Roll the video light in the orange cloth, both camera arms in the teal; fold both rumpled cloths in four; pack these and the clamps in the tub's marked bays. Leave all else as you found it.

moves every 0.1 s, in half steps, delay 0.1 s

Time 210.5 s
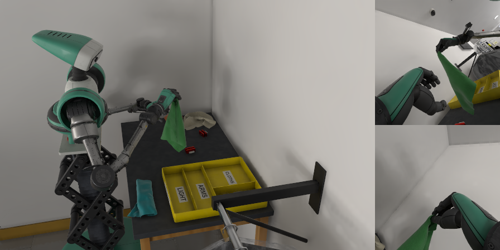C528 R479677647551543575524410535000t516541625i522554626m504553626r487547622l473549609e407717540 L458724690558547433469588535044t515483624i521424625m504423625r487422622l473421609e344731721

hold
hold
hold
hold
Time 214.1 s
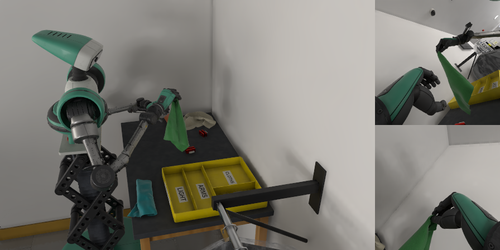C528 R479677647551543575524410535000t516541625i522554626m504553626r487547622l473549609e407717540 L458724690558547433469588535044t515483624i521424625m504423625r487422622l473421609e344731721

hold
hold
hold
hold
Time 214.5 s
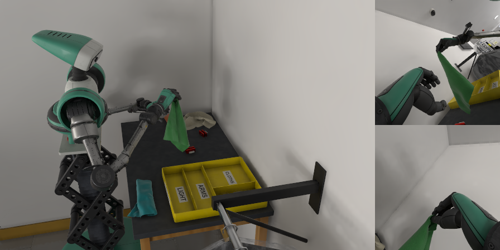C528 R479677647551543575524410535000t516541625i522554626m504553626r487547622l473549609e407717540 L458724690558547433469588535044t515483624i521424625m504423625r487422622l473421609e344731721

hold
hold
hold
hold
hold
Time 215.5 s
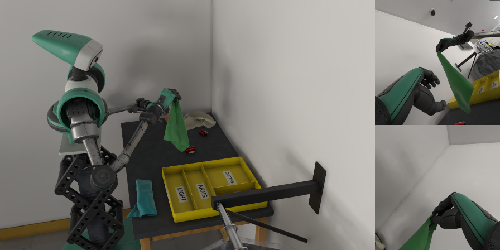C528 R479678647551543575524410535000t516541625i522554626m504553626r487547622l473549609e407717540 L458724690558547433469588535044t515483624i521424625m504423625r487422622l473421609e344731721

B452500500
B449500500
B455500499
B470500499
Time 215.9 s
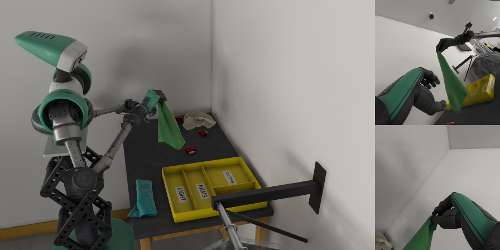C528 R458677644551542575523409535000t516541625i522554626m504553626r487547622l473549609e390717537 L437723686558547433470588535044t515483624i521424625m504423625r487422622l473421609e327731718

hold
hold
hold
hold
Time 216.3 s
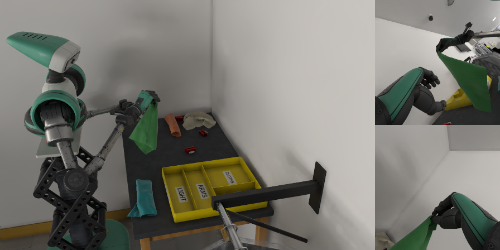C528 R455678643551543575524410535000t516541625i522554626m504553626r487547622l473549609e382717536 L434724685558547433469588535044t515483624i521424625m504423625r487422622l473421609e320731716

hold
hold
hold
hold
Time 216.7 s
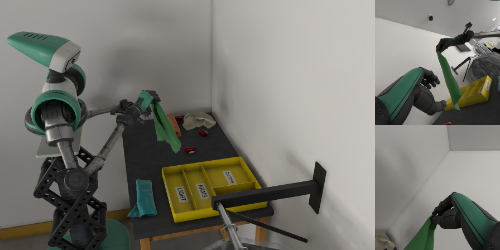C528 R454677643551543575524410535000t516541625i522554626m504553626r487547622l473549609e383717536 L433724685558547433469588535044t515483624i521424625m504423625r487422622l473421609e320731716

hold
hold
hold
hold
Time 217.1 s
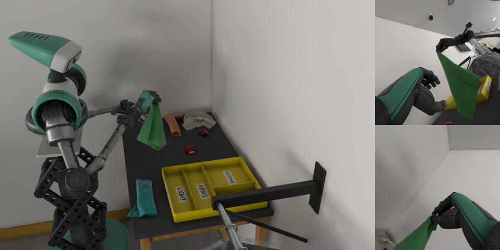C528 R455678643551543575524410535000t516541625i522554626m504553626r487547622l473549609e383717536 L434724685558547433469588535044t515483624i521424625m504423625r487422622l473421609e320731716

hold
hold
hold
hold
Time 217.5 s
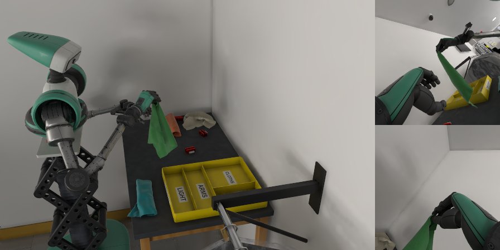C528 R455677643551543575524410535000t516541625i522554626m504553626r487547622l473549609e383717536 L434724685558547433469588535044t515483624i521424625m504423625r487422622l473421609e320731716

hold
hold
hold
hold
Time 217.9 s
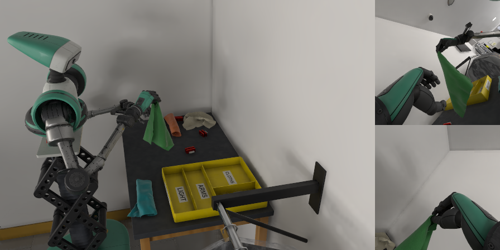C528 R455677643551543575524410535000t516541625i522554626m504553626r487547622l473549609e383717536 L434724685558547433469588535044t515483624i521424625m504423625r487422622l473421609e320731716

hold
hold
hold
hold
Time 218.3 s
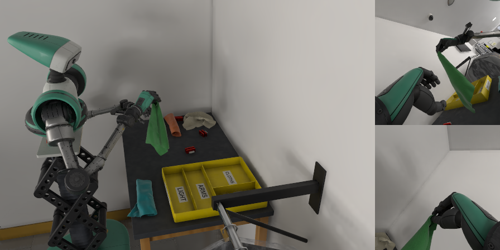C528 R455677643551543575524410535000t516541625i522554626m504553626r487547622l473549609e383717536 L434724685558547433469588535044t515483624i521424625m504423625r487422622l473421609e320731716

hold
hold
hold
hold
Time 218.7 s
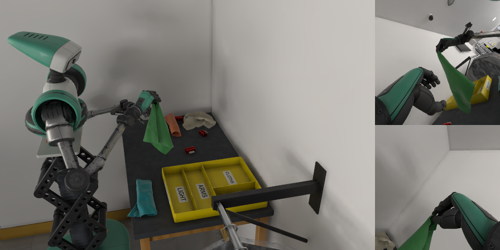C528 R455677643551543575524410535000t516541625i522554626m504553626r487547622l473549609e383717536 L434724685558547433469588535044t515483624i521424625m504423625r487422622l473421609e320731716

hold
hold
hold
hold
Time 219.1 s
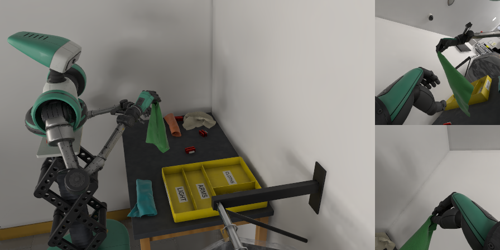C528 R455677643551543575524410535000t516541625i522554626m504553626r487547622l473549609e383717536 L434724685558547433469588535044t515483624i521424625m504423625r487422622l473421609e320731716

hold
hold
hold
hold
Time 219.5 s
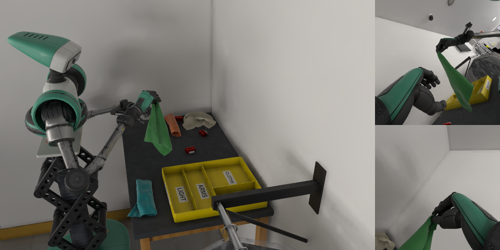C528 R455677643551543575524410535000t516541625i522554626m504553626r487547622l473549609e383717536 L434724685558547433469588535044t515483624i521424625m504423625r487422622l473421609e320731716

hold
hold
hold
hold
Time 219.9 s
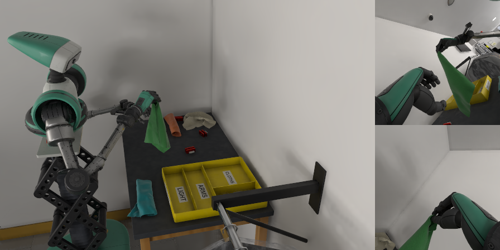C528 R455677643551543575524410535000t516541625i522554626m504553626r487547622l473549609e383717536 L434724685558547433469588535044t515483624i521424625m504423625r487422622l473421609e320731716

hold
hold
hold
hold
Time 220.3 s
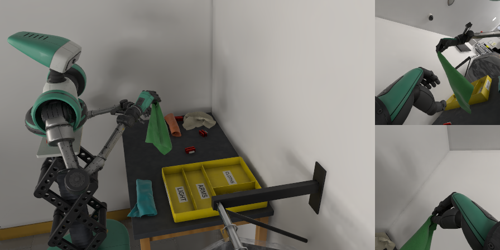C528 R455677643551543575524410535000t516541625i522554626m504553626r487547622l473549609e383717536 L434724685558547433469588535044t515483624i521424625m504423625r487422622l473421609e320731716

hold
hold
hold
hold
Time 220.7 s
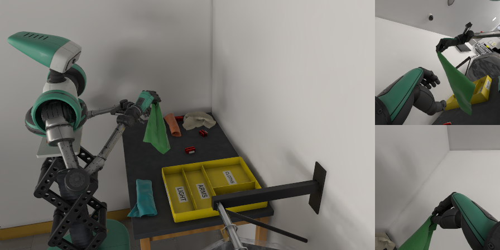C528 R455677643551543575524410535000t516541625i522554626m504553626r487547622l473549609e383717536 L434724685558547433469588535044t515483624i521424625m504423625r487422622l473421609e320731716

hold
hold
hold
hold
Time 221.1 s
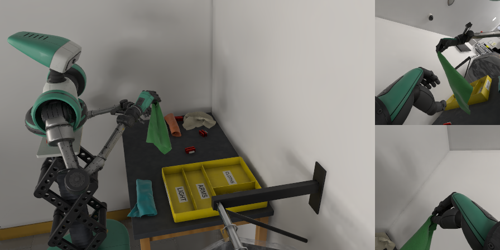C528 R455677643551543575524410535000t516541625i522554626m504553626r487547622l473549609e383717536 L434724685558547433469588535044t515483624i521424625m504423625r487422622l473421609e320731716

hold
hold
hold
hold
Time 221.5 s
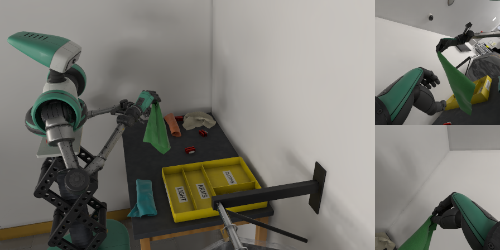C528 R455677643551543575524410535000t516541625i522554626m504553626r487547622l473549609e383717536 L434724685558547433469588535044t515483624i521424625m504423625r487422622l473421609e320731716

hold
hold
hold
hold
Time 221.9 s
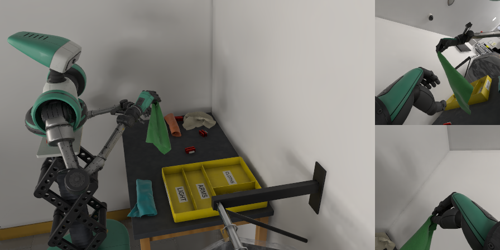C528 R455677643551543575524410535000t516541625i522554626m504553626r487547622l473549609e383717536 L434724685558547433469588535044t515483624i521424625m504423625r487422622l473421609e320731716

hold
hold
hold
hold
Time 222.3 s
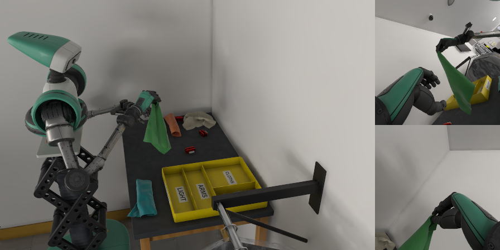C528 R455677643551543575524410535000t516541625i522554626m504553626r487547622l473549609e383717536 L434724685558547433469588535044t515483624i521424625m504423625r487422622l473421609e320731716

hold
hold
hold
hold
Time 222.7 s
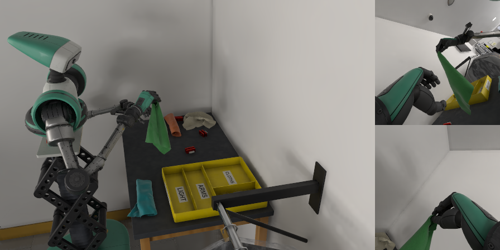C528 R455677643551543575524410535000t516541625i522554626m504553626r487547622l473549609e383717536 L434724685558547433469588535044t515483624i521424625m504423625r487422622l473421609e320731716

hold
hold
hold
hold
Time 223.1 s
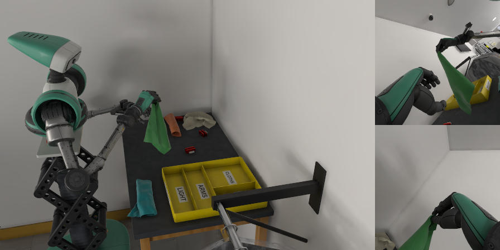C528 R455677643551543575524410535000t516541625i522554626m504553626r487547622l473549609e383717536 L434724685558547433469588535044t515483624i521424625m504423625r487422622l473421609e320731716

L498500501
R499500508500494500500 L497500510502496503500
R499500518498488501500 L496498521506490508500
R499500528496482501500 L494496532508484511500
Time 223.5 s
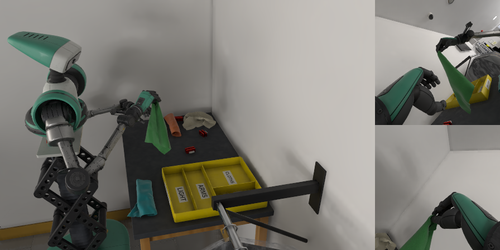C528 R454678644549543576523410536000t516541625i522554626m504553626r487547622l473549609e384716535 L434724687558548435467587536044t515483624i521424625m504423625r487422622l473421609e319731716

R498500534496480501500 L494496539510480513500
R496500535497478502500 L495498544511478514500
R493500538497476502500 L497498542511480514500
R494500535498480501500 L498498537510482513500
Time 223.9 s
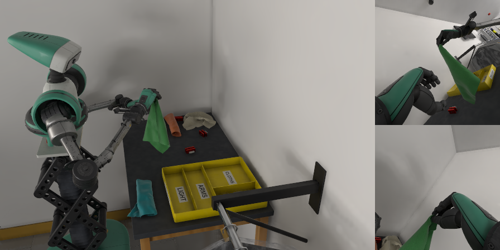C528 R453678651537545581518411542000t516541625i522554626m504553626r487547622l473549609e394705531 L433724695561558447454581536044t515483624i521424625m504423625r487422622l473421609e314727720

R499502526498486501500 L498496531508486511500
R500502523498486501500 L499496528507486510500
R499500526497484502500 L500498533508484511500e484474529
R494502535496480501500 L500498540510482513500e482468536
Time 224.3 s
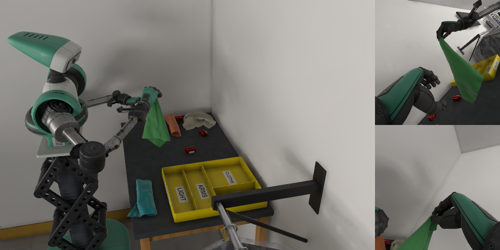C528 R453678657528546584514411544000t516541625i522554626m504552626r487547622l473549609e405684528 L432724702561566457444575535044t515483624i521424625m504423625r487422622l473421609e310723725

R492504543494476502500 L501496544511480514500
R494504545496476501500 L502496546511480514500
R494504545496476501500 L505498546512482516500
R492506546496474501500e541444554 L505498546512484519500
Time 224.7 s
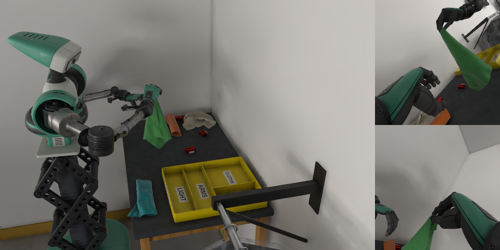C528 R451679666514549586507413548000t516541625i522554626m504552626r487547622l473549609e414670534 L433724711559575470432566532044t515483624i521424625m504423625r487422622l473421609e307716732

R493504548494472499500 L508500547508486521500
R493504550494472499500 L510504550507488522500
R491506552493474500500 L514508552508490524500
R491506552493474500500 L516508551510490523500
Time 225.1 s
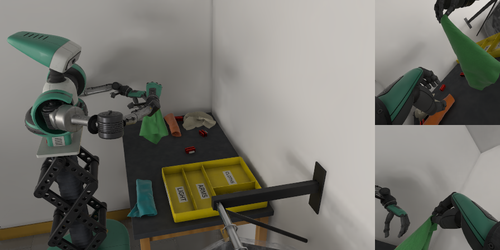C528 R449680675497552585497414552000t516541625i522554626m504552626r487547622l473549609e422659545 L434725721549585480421553530044t515483624i521424625m504423625r487422622l473421609e309709741

R491506552494474499500 L518512551510490523500
R502498489502508499500 L501502504500498500500
hold
hold
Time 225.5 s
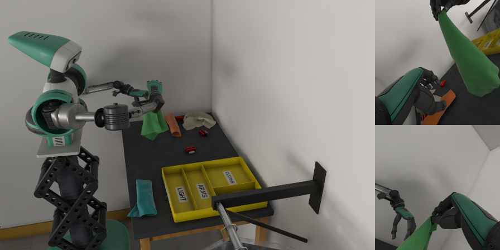C528 R449680678493553584495415553000t516541625i522554626m504552626r487547622l473549610e426656554 L435725723547586482419550529044t515483624i521424625m504423625r487422622l473421609e310707743

R496498505500500500500 L499500506
hold
hold
Le501508494
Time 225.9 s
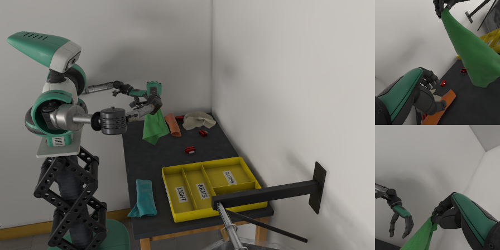C528 R449680678494553585496415553000t516541625i522554626m504552626r487547622l473549609e424657550 L435725723547586482418550529044t515483624i521424625m504423625r487422622l473421609e311707743

R498498501 L498500501e505532476
Le512554456
Le520566443
Le524564439
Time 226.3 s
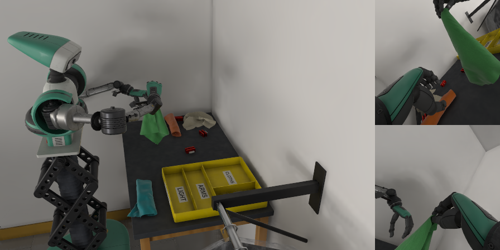C528 R449680678495553585496415553000t516541625i522554626m504552626r487547622l473549609e424658550 L435725724547586482419550529044t515483624i521424625m504423625r487422622l473421609e312713739

L499502498498500501500e529560436
L499500498e534556435
L499500498e538550434
R500500500 Le530536450
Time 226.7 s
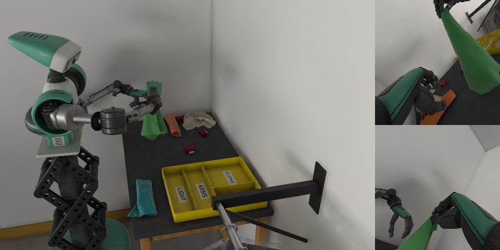C528 R449680678495553585496415553000t516541625i522554626m504552626r487547622l473549609e424657550 L435725724547586482419550529044t515483624i521424625m504423625r487422622l473421609e317725726

hold
L500500500
hold
hold
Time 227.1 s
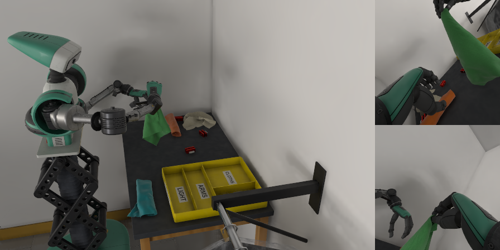C528 R449680678495553585496415553000t516541625i522554626m504552626r487547622l473549609e424657550 L435725724547586482418550529044t515483624i521424625m504423625r487422622l473421609e321730719

hold
hold
hold
hold
